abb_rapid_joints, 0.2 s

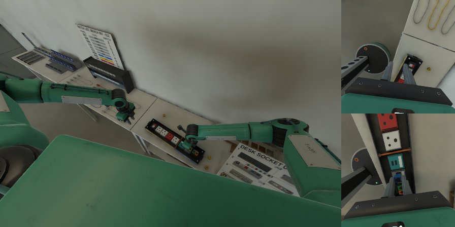R joints 63 20 -113 101 -123 66 25, 409 -33 90, 0 0 -100, 93 -36 0, 20. L joints 88 69 -121 121 71 -62 -41, 429 356 235, 0 -1 -100, 99 -13 0, 29. Torso joints 876. Base. Head 14 55. Camera 125 19 856, 55 14 -82, 24 -97 0
T_ROB_R: MoveAbsJ [63.4,19.9,-112.9,100.7,-123.4,66.5,24.5], vmax, fine, tool0;
T_ROB_R: g_MoveTo 19.8;
T_ROB_L: MoveAbsJ [87.9,68.9,-120.7,120.5,71.3,-62.5,-40.9], vmax, fine, tool0;
T_ROB_L: g_MoveTo 28.8;
Set_torso [876.2];
Set_base [0.0,0.0,0.0];
Set_head [14.1,55.1];

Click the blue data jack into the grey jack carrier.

T_ROB_R: MoveAbsJ [63.1,19.7,-113.0,100.3,-123.8,66.2,24.5], vmax, fine, tool0;
T_ROB_R: g_MoveTo 0.0;
